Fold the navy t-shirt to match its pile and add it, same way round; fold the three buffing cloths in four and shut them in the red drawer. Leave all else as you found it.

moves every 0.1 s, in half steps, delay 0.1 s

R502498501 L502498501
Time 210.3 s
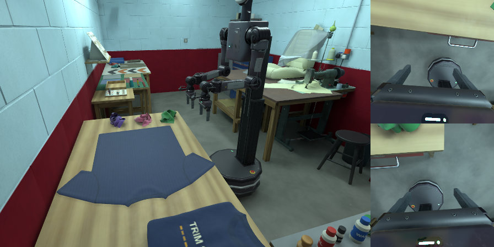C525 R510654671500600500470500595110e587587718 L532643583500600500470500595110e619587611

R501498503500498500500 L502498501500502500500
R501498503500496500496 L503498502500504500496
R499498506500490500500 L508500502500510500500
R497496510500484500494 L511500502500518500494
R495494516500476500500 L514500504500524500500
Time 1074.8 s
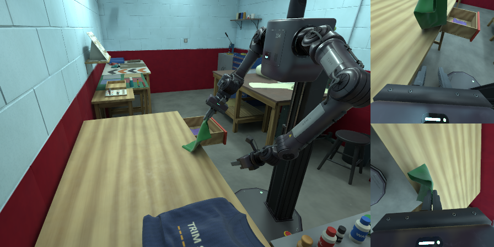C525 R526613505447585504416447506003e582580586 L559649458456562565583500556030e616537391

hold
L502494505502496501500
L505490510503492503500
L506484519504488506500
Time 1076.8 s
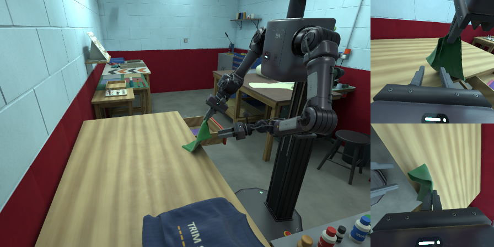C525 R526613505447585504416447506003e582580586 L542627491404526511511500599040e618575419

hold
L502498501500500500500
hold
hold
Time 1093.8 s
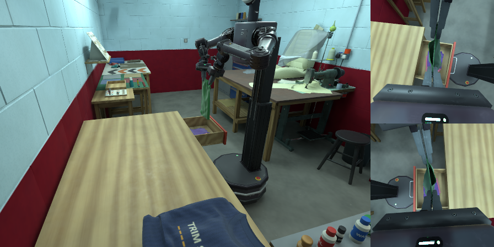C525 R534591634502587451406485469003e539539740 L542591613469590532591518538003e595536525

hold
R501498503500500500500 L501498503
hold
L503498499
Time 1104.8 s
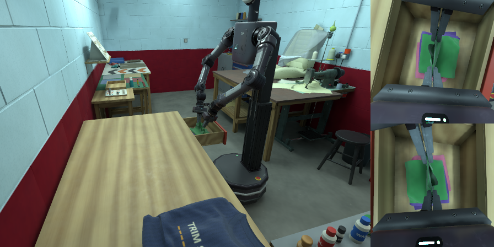C525 R526677631491591459409475466003e550569720 L534675612462589523587526542003e601569546

R519508508501500498500 L521508507501500498500e497500501
R520508509 L521506507
R519508508 L520508506501500498500
R518508505503500499519 L515506506501500498519
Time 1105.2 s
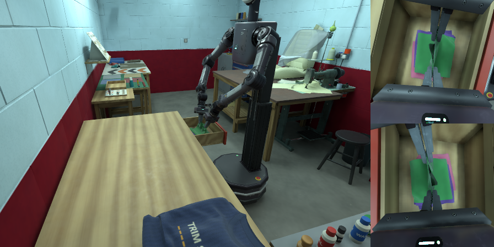C525 R530679633492591459409477466003e552570721 L539677613463590524587525542003e601569546

L509504505
R504502502500500500500
hold
R502498501
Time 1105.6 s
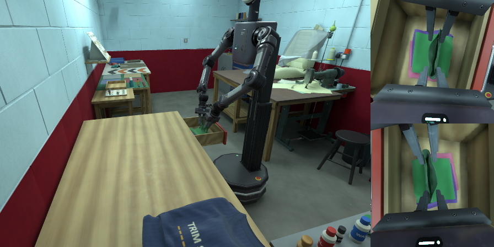C525 R532680634492591460409477466022e553571721 L540678614463590524588524542022e601569546

L503498499
hold
hold
hold
hold
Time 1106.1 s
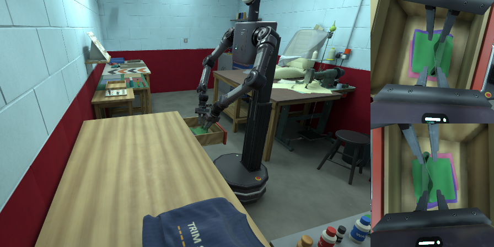C525 R532680633492591460409477466022e553570721 L540678614463590524588524542022e602569546

R504500500502500496500 L504498502501502498500
R508500502504500493500 L507498504503502495500
R510498503504498493500 L510498503505502491500
R513498505503498490500 L513498505506502489500
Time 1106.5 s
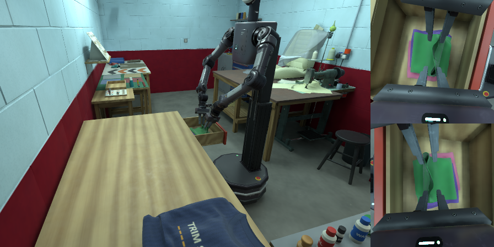C525 R533680634495592461408481466022e552571720 L541678614466591526589521541022e601569546

R517496507505498487500 L518498505504502488500
R519494508507498488500 L520496506504502488500
R520490509505498491500 L521492507506502489500
R523484508505498491500 L523486508505502491500
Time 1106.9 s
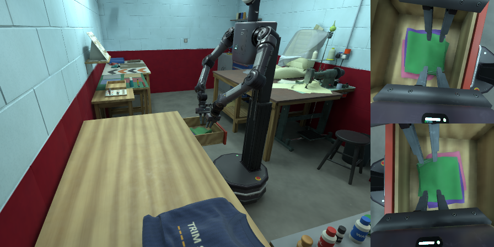C525 R536679635504593465407490464022e551570719 L544677615475592530591512541022e601569546

R525478509505498491500 L524480511503502490500
R520464506504498493500 L519468508502502492500
R515450506503498495500 L513456505503502495500
R510428503 L510436503
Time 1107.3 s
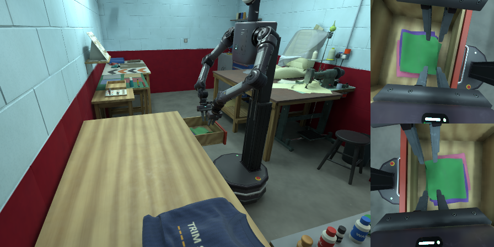C525 R540673636510594467407496462022e550569721 L549672617481593532592505539022e602567544

R507416504 L508420502
R505430503 L504432502
R504454502 L504458502e493482487
R502478501 L502480501
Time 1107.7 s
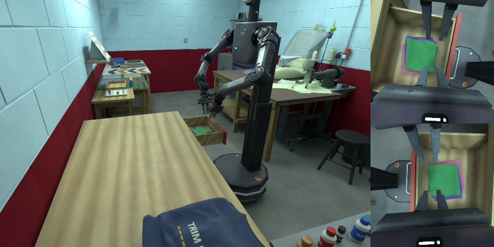C525 R542657637510594468408497462022e549564728 L550657617481593533592505539022e603562538

L500494500
hold
hold
R503496504 L507498504497500501500
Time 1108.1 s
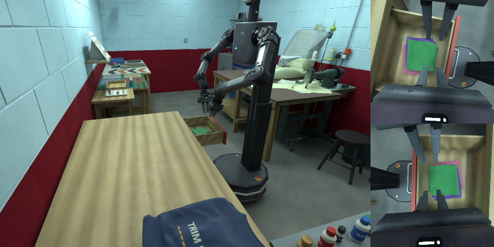C525 R541656637510594468408497462022e548563728 L549656617482593533592504539022e603561537

R503492511500500500504 L512498504496500503497
R504486522502502501500 L519500508494502503500
R504480534503502499509e496480525 L524502511489502503500
R503474545504502500500 L530502516486502506500
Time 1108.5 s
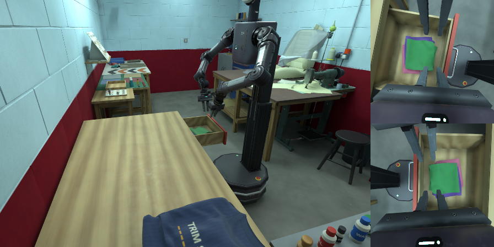C525 R542653640510594469407498463022e548562731 L552656618480594529592507538022e603561537

R503468554504504500514 L535502519482504508500
R506466557504504500500 L539502521482504508495
R505466559504504500505 L535504519482504508492
R505466559506502501500 L533506518481504510500
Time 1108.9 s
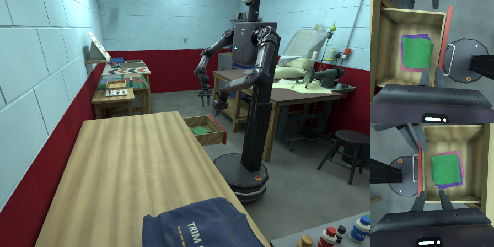C525 R542647652509595471406498465041e549555740 L560656623476595518592517534011e603564539

R506466557506502501505 L531508519481504510500
R506466557504504500500 L529508518482502508500
R505466559504504500505 L526512519483500507497
R505466559506502501500 L525526520486500506500
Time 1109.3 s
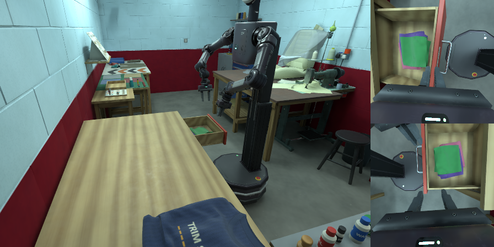C525 R543639665508596475405499468051e553547750 L566658627470595505592528529005e601568544

R506464557506502501505 L525540520486498506495
R506464557504504500500 L522548519486498506500
R506466557504504500505 L518552517487498507500
R506466557506502501500 L509552514490498506500
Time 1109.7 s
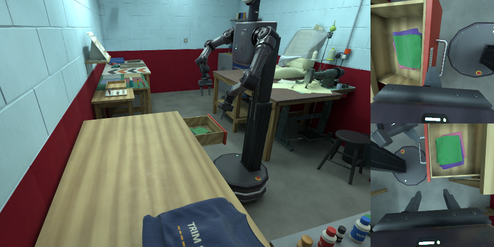C525 R544631679507597479405500470061e558538759 L570668631465594494590535527000e596572554

R506466553506502501503 L498548508492498507500
R504472543504502500500 L493538501496500507500
R504478534503502499500 L489530499499500506500
R503484524502502501500 L490520497500500504500
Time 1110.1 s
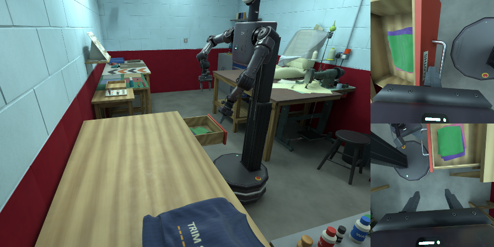C525 R544625690506598482404501472064e564528765 L570678633461591489588541525000e593576564

R502490513 L495512497
R502494505502500501500
R502498501 L500502500
L501500498
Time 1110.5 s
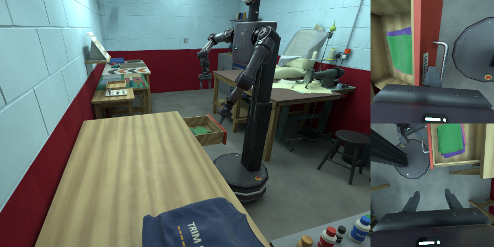C525 R544623693505598483404500472064e566524767 L568680633460591488587542525000e592576566

hold
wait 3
R504498497 L502500496
hold
hold
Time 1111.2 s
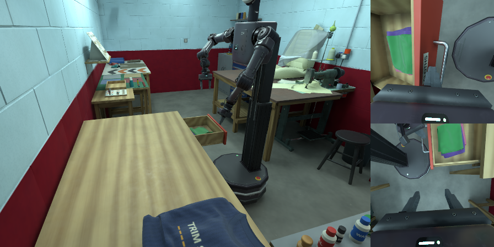C525 R544623692505598483404500472064e566525767 L568680632460591488587542525000e592576566

hold
L498498499499500502500
L495498497e491496504
L488500496
R501498498 L483500493
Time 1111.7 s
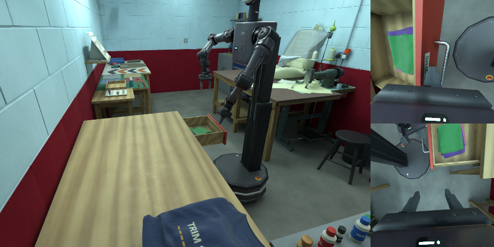C525 R544623692505598483404500472064e566525767 L567680632459590488587543525000e591576567

L475498491499500502500
L468498487498500504500
L456498485
L454498484500500504500
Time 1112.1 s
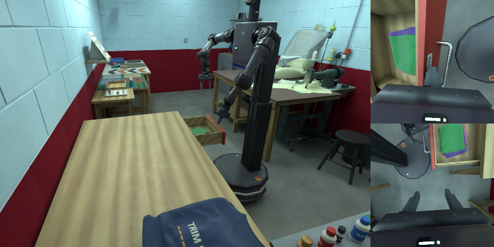C525 R545623692505598483404500472064e566525767 L562680631459590488587543525000e590575566

L454498484499500506500
L456498485
L456498485499498506500
L456498485
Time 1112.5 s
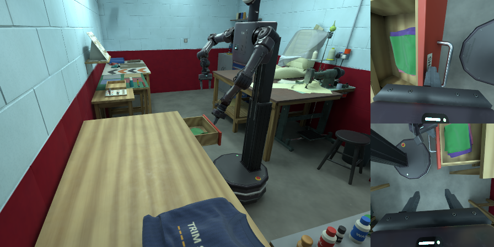C525 R544623692505598483404500472064e566525767 L554680628457589487586545524000e589574566

L456498485499500506500
L454498484
L454498484497500505500
L456498485
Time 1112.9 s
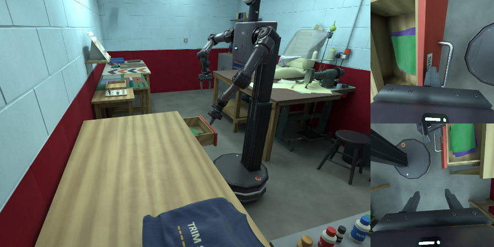C525 R544623692505598483404500472064e566525767 L546680626455588487585547524000e587573566

L456498485499498506500
L456496485
L457496484499500506500
L457496484
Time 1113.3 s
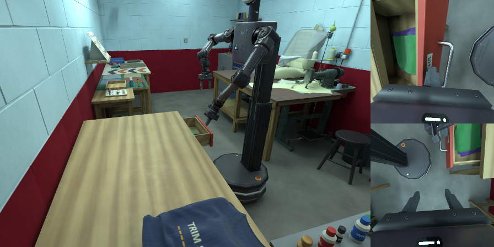C525 R544623692505598483404500472064e566525767 L538680624453587486584549524000e586573567

L456496485499500506500e482492508
L456496485e483492511
L456496485499498506500e487494511
L456496485499498506500
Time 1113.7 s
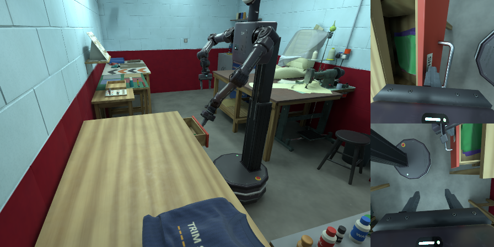C525 R544623692505598483404500472064e566525767 L530680621451586486583551524000e583571569

L457496484499500506500
L455496483499500506500
L455496483
L457496484497500505500
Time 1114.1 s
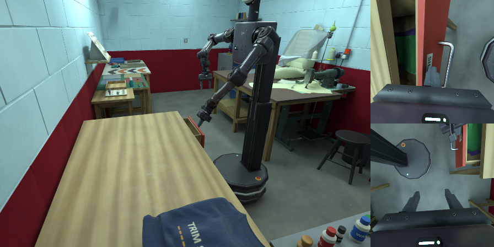C525 R544623692505598483404500472064e566525767 L522680619449585486582553523000e581571570

L458496485496500507500
L457496484
L457496484499498506500
L458496484
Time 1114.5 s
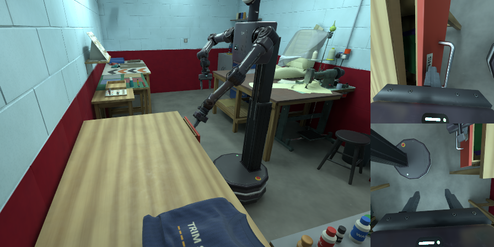C525 R544623692505598483404500472064e566525767 L514680617447584485580555523000e580570573

L465496486499500506500
L470496488
L478496490
L484496491
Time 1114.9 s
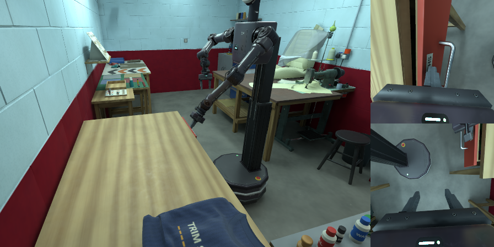C525 R544623692505598483404500472064e566525767 L508681615446582484579557522000e579570576

hold
L492496494
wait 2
L490496493
L488496493
